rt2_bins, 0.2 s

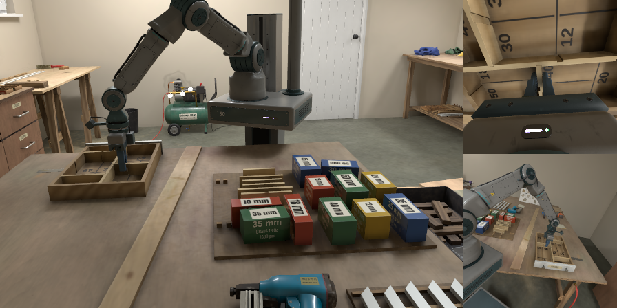R 565 -234 36, 0 0 -100, -89 -46 0, 10. Base. Camera 1479 576 485, -86 -39 -34, -41 91 -3

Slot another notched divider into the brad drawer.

0 128 128 127 128 128 128 212 128 128 128
